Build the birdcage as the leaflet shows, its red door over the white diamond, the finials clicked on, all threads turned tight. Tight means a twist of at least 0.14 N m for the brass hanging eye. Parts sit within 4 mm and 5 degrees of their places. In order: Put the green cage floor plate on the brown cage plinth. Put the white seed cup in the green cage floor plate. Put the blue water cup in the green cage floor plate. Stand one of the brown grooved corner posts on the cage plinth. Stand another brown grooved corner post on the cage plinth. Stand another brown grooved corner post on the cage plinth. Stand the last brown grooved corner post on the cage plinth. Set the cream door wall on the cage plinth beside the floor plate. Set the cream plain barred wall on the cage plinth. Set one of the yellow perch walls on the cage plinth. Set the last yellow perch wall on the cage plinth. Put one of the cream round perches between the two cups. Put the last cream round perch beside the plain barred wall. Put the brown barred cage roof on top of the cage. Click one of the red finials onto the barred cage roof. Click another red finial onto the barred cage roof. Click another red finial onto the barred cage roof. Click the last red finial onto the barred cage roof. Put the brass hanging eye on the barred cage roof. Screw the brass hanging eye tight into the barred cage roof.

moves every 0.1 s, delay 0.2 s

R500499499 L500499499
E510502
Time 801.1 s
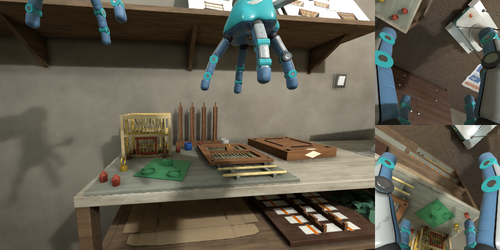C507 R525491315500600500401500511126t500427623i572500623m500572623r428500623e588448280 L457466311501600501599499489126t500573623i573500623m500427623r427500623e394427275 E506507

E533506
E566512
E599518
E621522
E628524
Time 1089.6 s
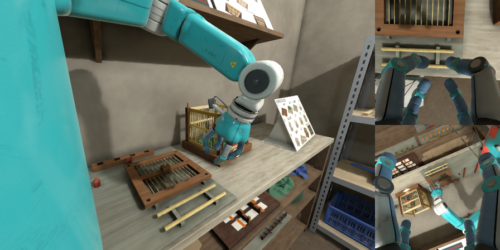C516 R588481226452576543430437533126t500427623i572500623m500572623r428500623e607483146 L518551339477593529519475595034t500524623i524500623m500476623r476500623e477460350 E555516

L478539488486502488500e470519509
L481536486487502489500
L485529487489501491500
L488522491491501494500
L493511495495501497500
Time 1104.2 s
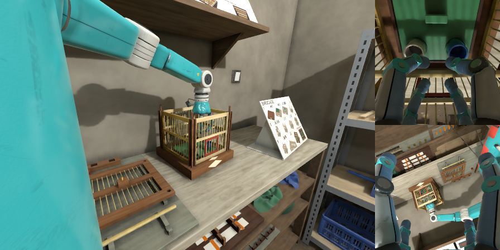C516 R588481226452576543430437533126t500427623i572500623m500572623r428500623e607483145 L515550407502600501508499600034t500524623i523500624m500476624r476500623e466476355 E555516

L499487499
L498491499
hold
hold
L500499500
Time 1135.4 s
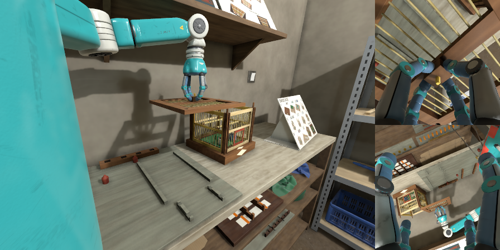C516 R588481226452576543430437533126t500427623i572500623m500572623r428500623e607482145 L506513385501600500583499556025t500519622i515500622m500481623r484500623e440471355 E555516

L499498499
L499498498
hold
L499498499
hold
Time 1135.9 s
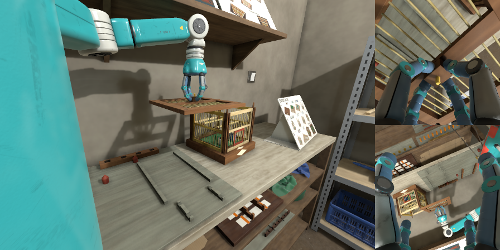C516 R588481226452576543430437533126t500427623i572500623m500572623r428500623e607482146 L506513384501600501583499556025t500519622i515500622m500481623r484500623e440471355 E555516

hold
B503500500
B512500500
B524500500
B536500500
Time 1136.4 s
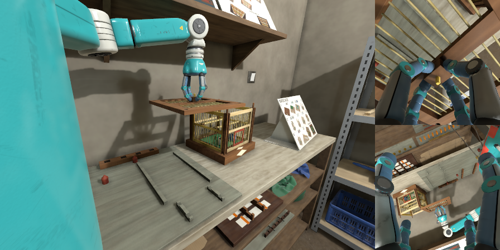C515 R588480226452577543429437533126t500427623i572500623m500572623r428500623e608483146 L506513384501600501583499556025t500519622i515500622m500481623r484500623e441471356 E555516

Lt500472481i464499470r537499469 B546500500
B554500500
B559500500
B562500500
B563500500
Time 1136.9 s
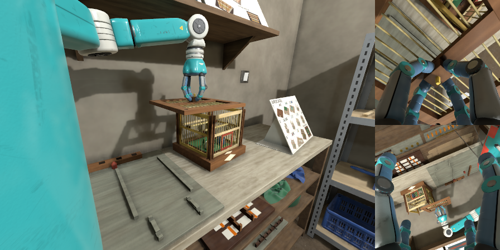C516 R588481226452577543430437533126t500427623i572500623m500572623r428500623e605482144 L506513384501600501583499556025t500519622i515500622m500481623r484500623e438471353 E555516

B559500500
B553500500
B545500500
Lt500472480i464499470m500539468r537499469 B534500500
Li464499470r537499469 B521500500
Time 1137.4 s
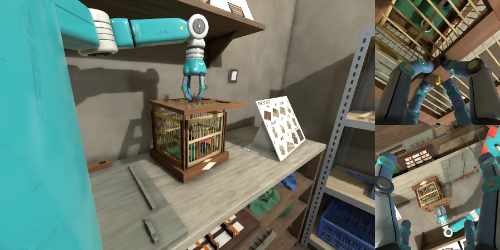C516 R588481226452576543430437533126t500427623i572500623m500572623r428500623e607482145 L506513384501600500583499556025t500519622i515500622m500481623r484500623e440471355 E555516

Li464499470r537499469
Li464499471r537499469
Li464499471r537499469
Li464499471r537499469
Li464499471r537499469
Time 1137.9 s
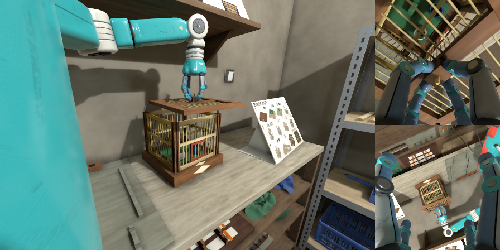C515 R588480226452577543430437533126t500427623i572500623m500572623r428500623e608482146 L506513384501600501583499556025t500519622i515500622m500480623r484500623e440471355 E555516

Li464498471r537499469
Li464498471r537498469
Li464498471r537498469
Li464498471r537498469
Li464498471r537498469
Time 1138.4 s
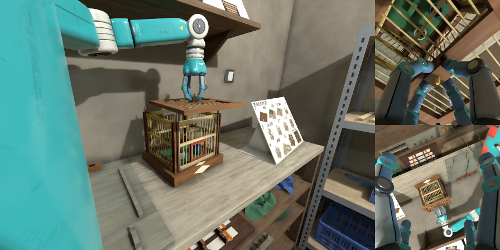C516 R588481226452576543430437533126t500427623i572500623m500572623r428500623e608482146 L506513384501600501583499556025t500519622i515500622m500480623r484500623e440471355 E555516

L498498502i464498471r537498469
L493498514500498500500i464498471r537498469
L488500527500496500500i464498471r537498469
L479502535500495500500i464498471r537498469
L473503536500495499500i464498471r537498469
